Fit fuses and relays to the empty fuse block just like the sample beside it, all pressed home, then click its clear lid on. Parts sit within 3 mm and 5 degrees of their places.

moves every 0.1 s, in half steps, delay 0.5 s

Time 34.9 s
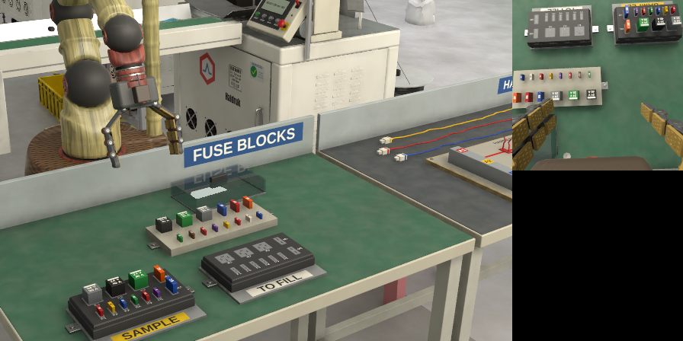C524 R443671643520594472418500443132e386576754

hold
hold
hold
R508498499500500500460
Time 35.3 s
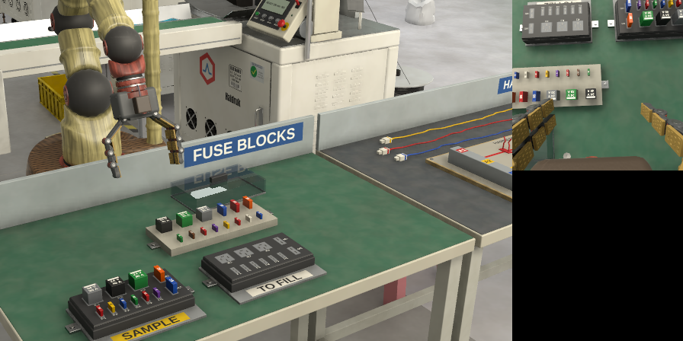C524 R443675643520594472418500443132e386581754

R520498498500500502460
R535502493502500502460
R541508491
R545512492504500500460
R543514494502500502460
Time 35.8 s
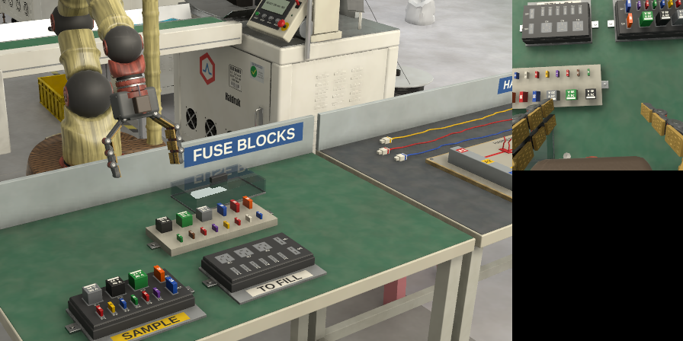C524 R443675643520594472418500443132e386581754

R541516491502500502460
R541520493502500502460
R539522491502500500460
R537526493502498500460
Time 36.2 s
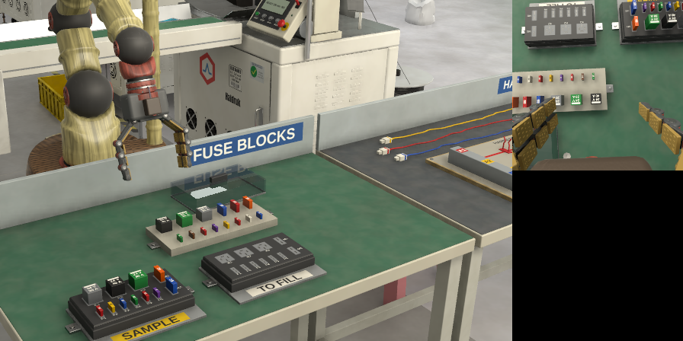C524 R450676641518595473418500443120e390581748

R535530493504498500460
R535532495504500500460
R533532495502500500460
R529534494502500502465
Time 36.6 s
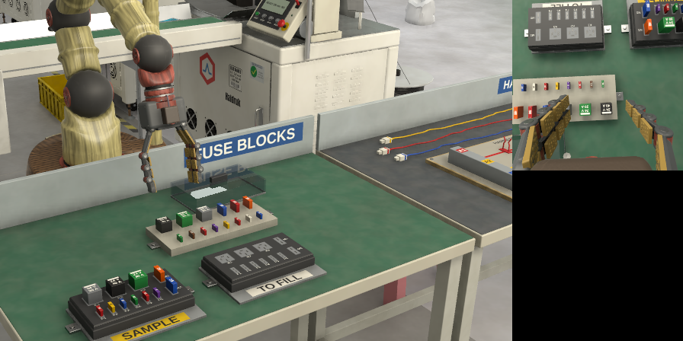C524 R459680639516596475418499443084e395582741

R524538496
R520540496502500502500
R512536499
R506528499502500500500
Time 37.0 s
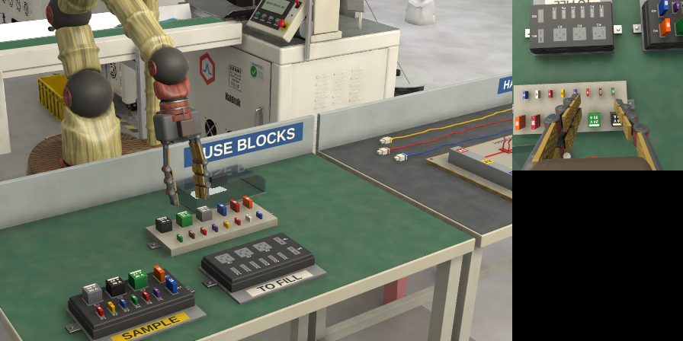C524 R467687638515596478418500443047e400584734

R500528502
R498528500
R498520502
hold
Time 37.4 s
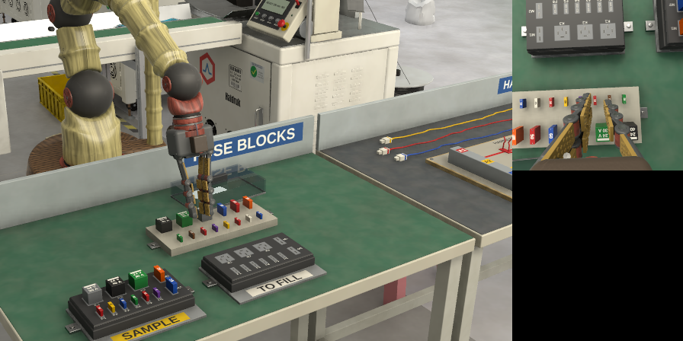C524 R472695637513597479418499442017e405586729

hold
hold
hold
R498500500
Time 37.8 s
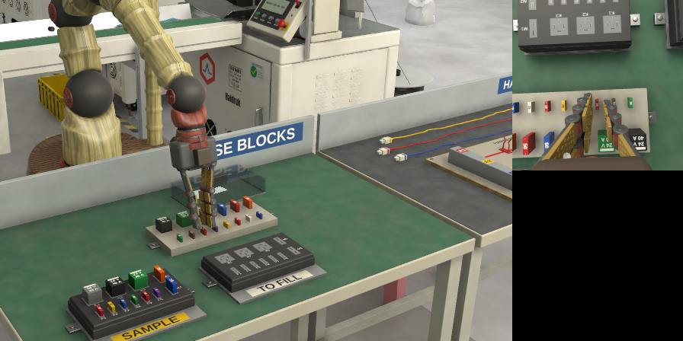C524 R473702637513597480418499443017e407588726

R498502502498498498483e502508498
Re500508498
hold
hold
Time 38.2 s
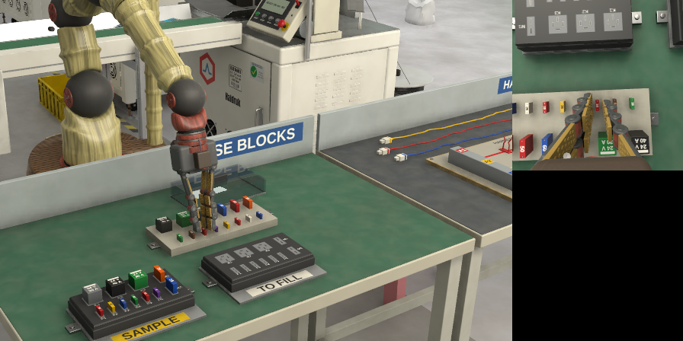C524 R473702637513597480418499442017e407588727

hold
hold
hold
hold
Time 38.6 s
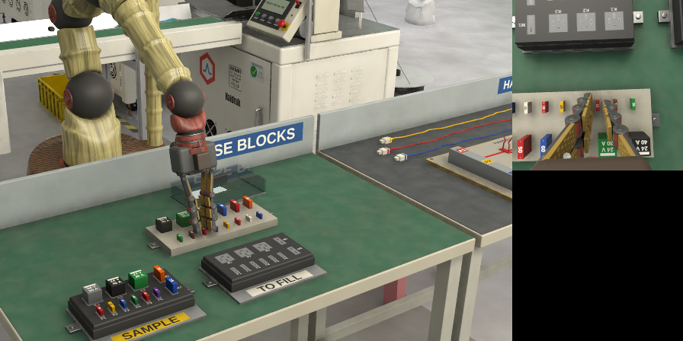C524 R473703637514597479419500442015e406589727

hold
hold
hold
hold
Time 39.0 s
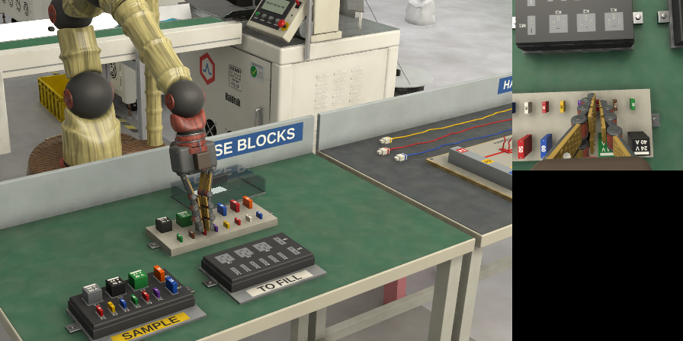C524 R473703637514597480419500442004e406589727

R498486502
R498472500
R501450490
R506442478
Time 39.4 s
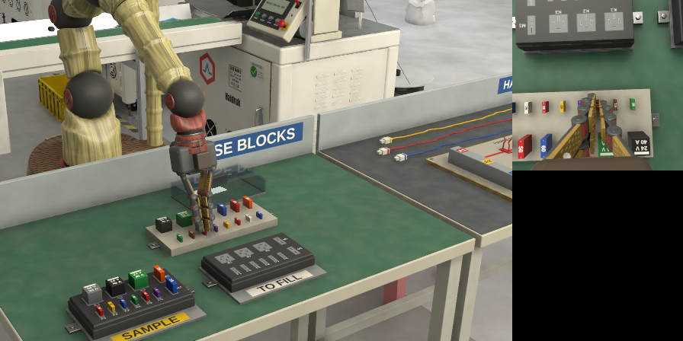C524 R473703637514597480419500442004e406589727

R520446450
R532462426
R540476409
R540486405
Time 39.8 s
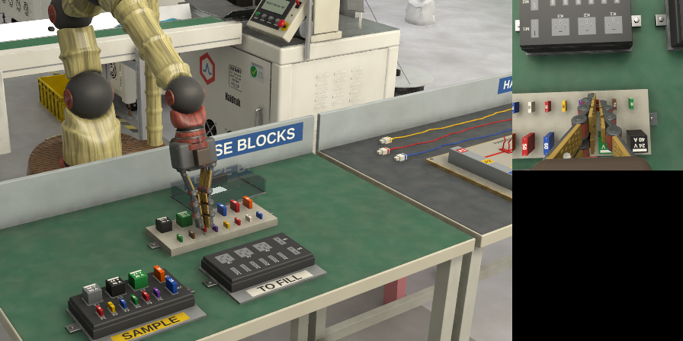C524 R473698636514597479419500442004e405587728

R538490407e547538422
R538492407e547544420
R538496407e547548418
R540500409e547550420
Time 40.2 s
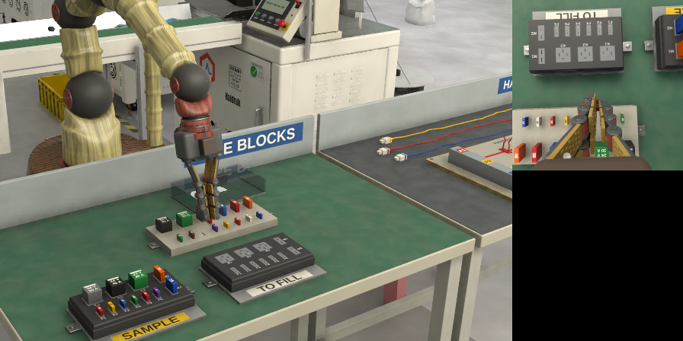C524 R479690623514597480419500442004e412588718

R530514426
R520524450
R508520475
R501514494498502500500
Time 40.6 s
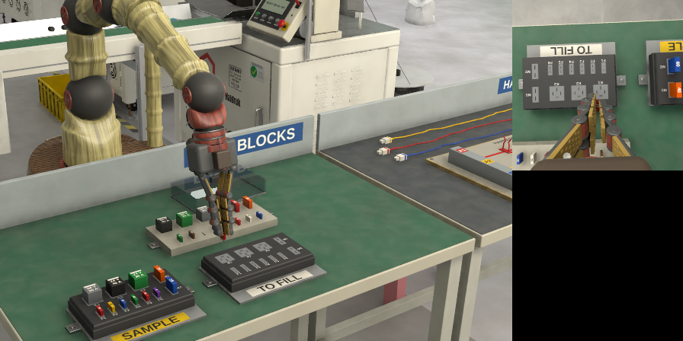C524 R487690603514597481419500442004e420596703

R498506502
R498504504500500500500
hold
hold
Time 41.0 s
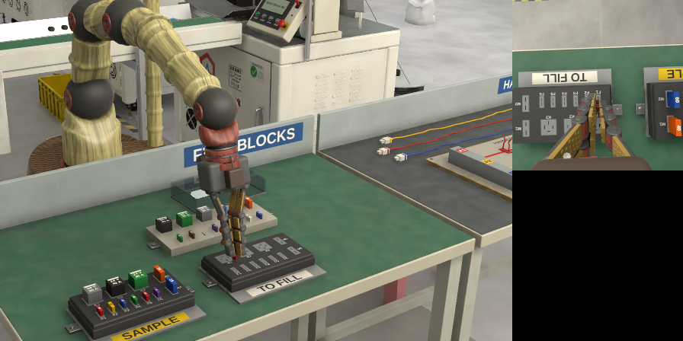C524 R492695592514597480419500442004e426603693

hold
hold
hold
hold
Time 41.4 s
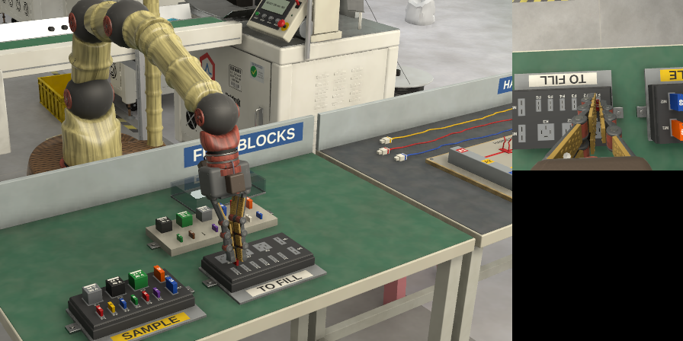C524 R492696592514597480418499442004e426603693

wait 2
R496500502
R496506502
R496508502500500498500
R498508500
R498508500
R498514502
R498518502
R498524502
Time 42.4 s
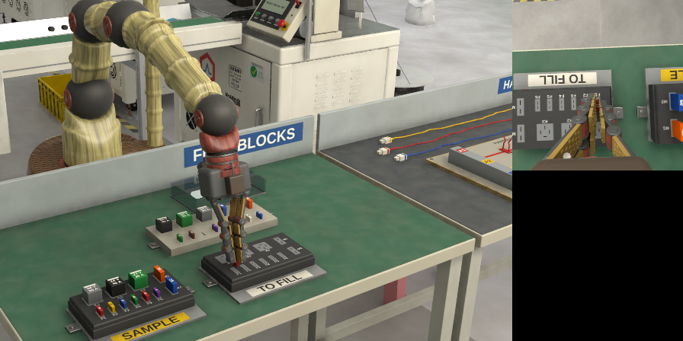C524 R492697592514597480418499442004e426604693

R498530502
R498530502
R498532502
R498530502
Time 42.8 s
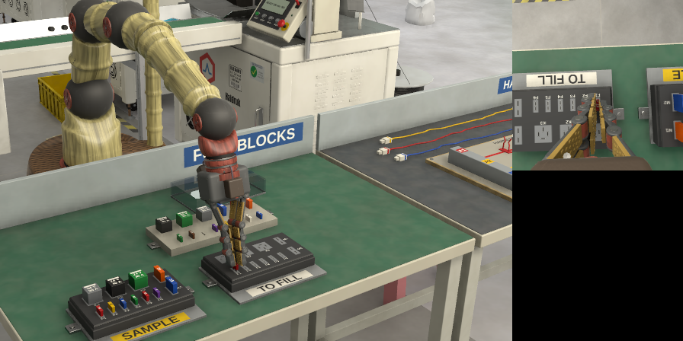C524 R492698592515597479418500442004e426604692

R498514502
R498498500
R498494502
hold
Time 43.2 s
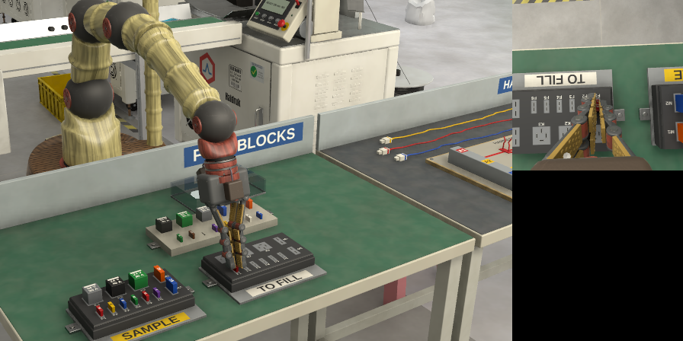C524 R492699592515597479418500442004e427605692

hold
R498494502498500500510
R498494502500500500507
hold
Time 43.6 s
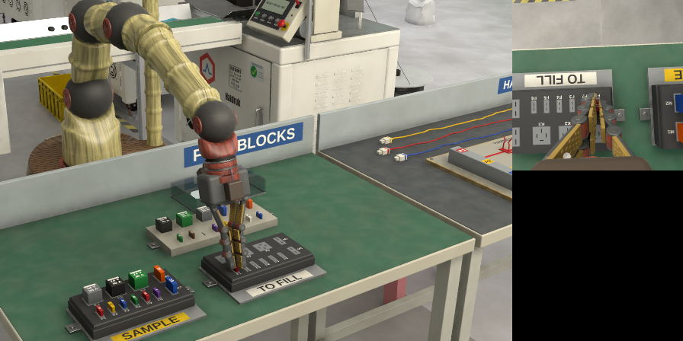C524 R492699592514597480418500442004e427605692

hold
hold
hold
R496488500
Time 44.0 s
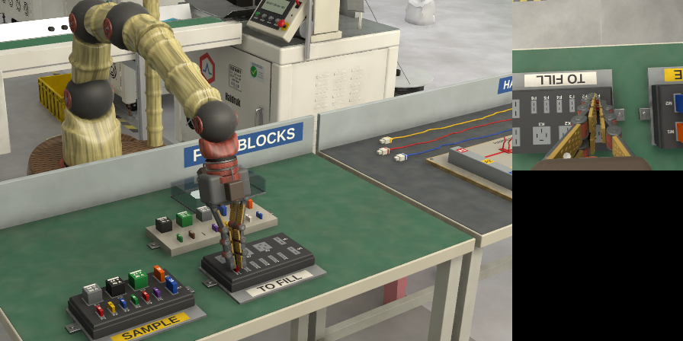C524 R492699592514597480418500442004e427604692

R496476500
R495466514498500500504
R492464542
R488472571500500500500
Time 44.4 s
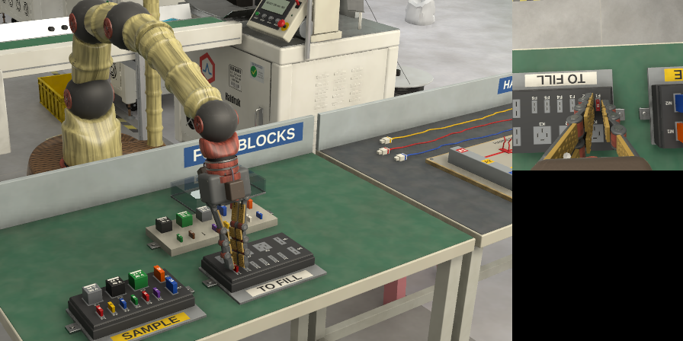C524 R492699592514597480418500442013e426604692

R486482595
R483492607
R482496611
R482498611
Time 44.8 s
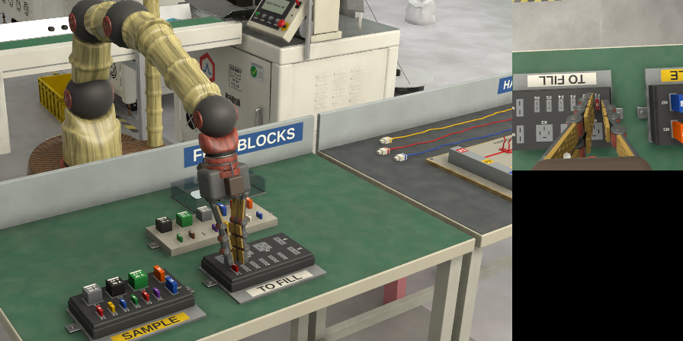C524 R492695593514597479418500442013e425601695

R482502611
R482508611
R483514609
R486526591
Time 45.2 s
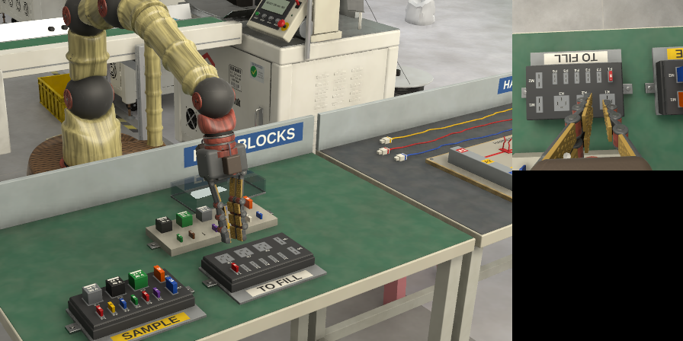C524 R489692612514597479418499442017e419592710

R491538563
R493544534
R497536514
R498520504
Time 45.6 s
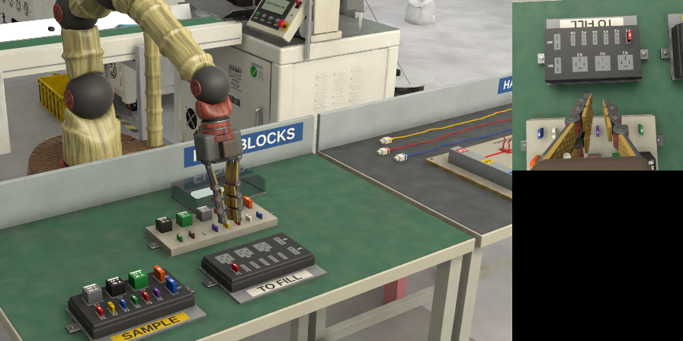C524 R487693634514597479418499442017e411587725

hold
hold
hold
R496496500500500500483
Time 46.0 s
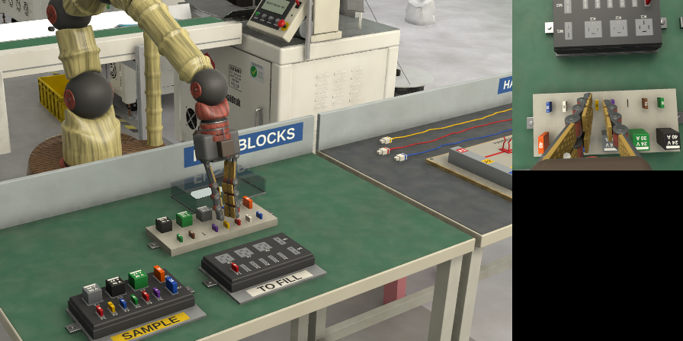C524 R485701645514597479418499442017e410587728

hold
hold
hold
hold
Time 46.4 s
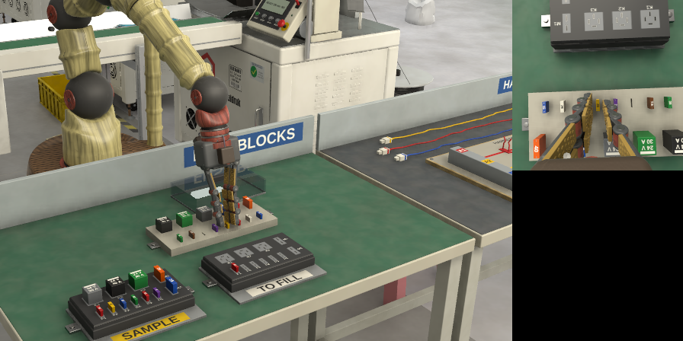C524 R485703646514597480418500442017e410588728

hold
hold
hold
hold
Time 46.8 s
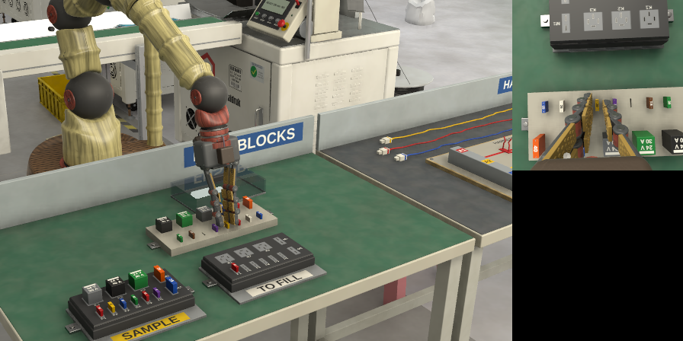C524 R485703645514597480418500442017e410588728

hold
hold
hold
hold
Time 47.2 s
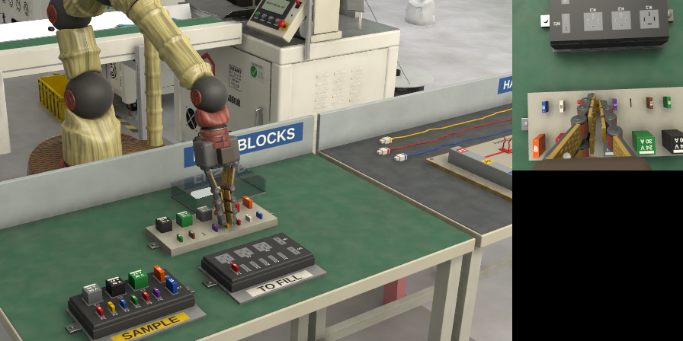C524 R485703645514597480418500442005e410588728

hold
R498484502
R498470500
R501452488
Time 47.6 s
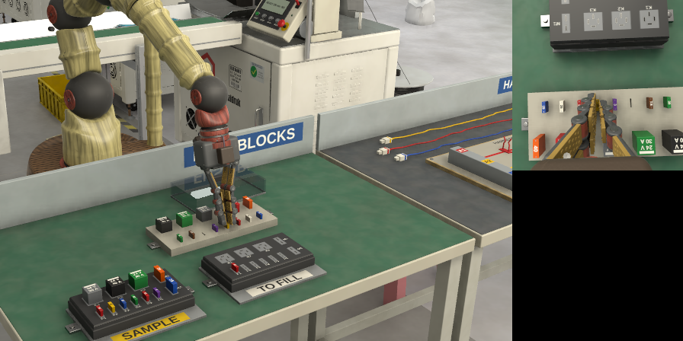C524 R485703645514597480418500442004e410588728

R504444472
R513450443
R519462415
R523480398
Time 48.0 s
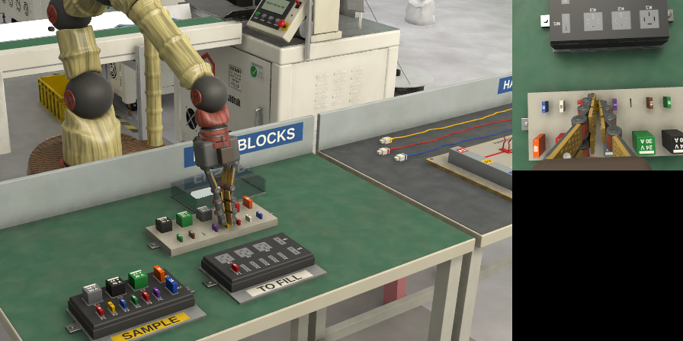C524 R485701645514597480418500442004e410587729

R523486394500500500500
R521492395
R521492397
R521498397
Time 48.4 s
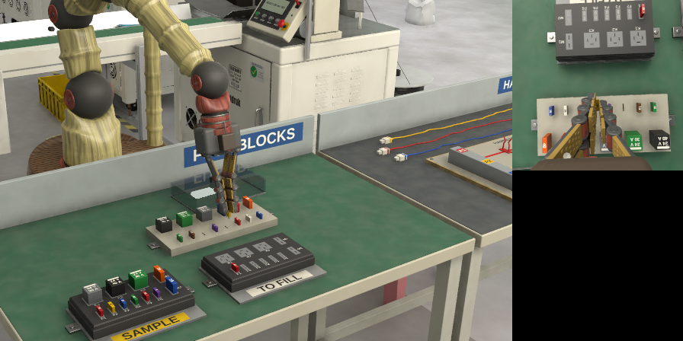C524 R487692638514597480419500442004e413586723

R523504400
R517516419
R513524443
R504522472498500498500
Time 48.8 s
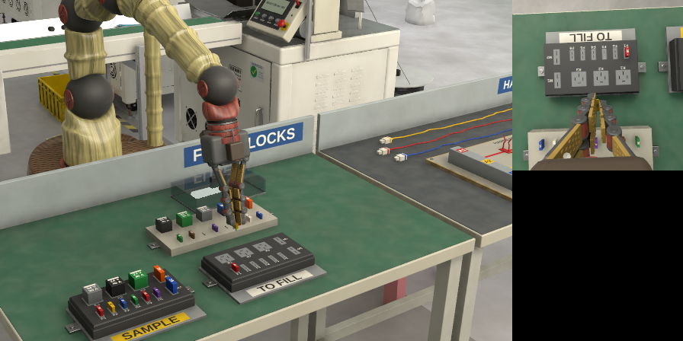C524 R492690616513597481419500442004e422592707

R501516492
R498506502
R498502504
hold
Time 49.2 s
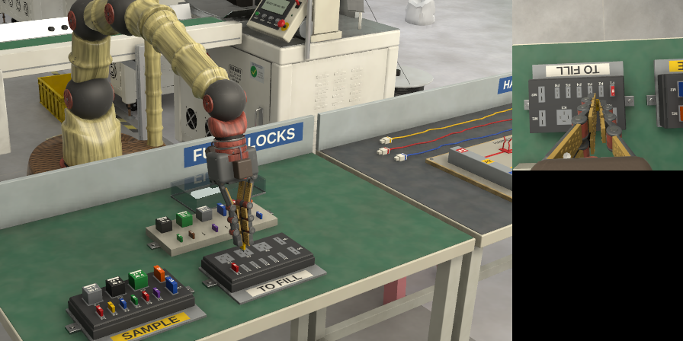C524 R496693597513597481419500442004e428600694

hold
hold
R496502502
R496508502
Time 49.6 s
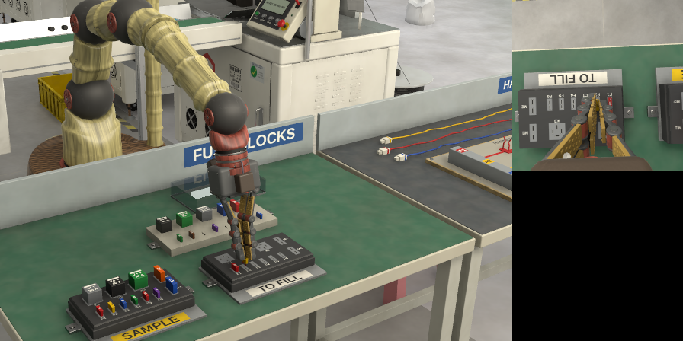C524 R497696595514597481419500442004e428601693

R498514502
R498516502
R498520502
R498528502
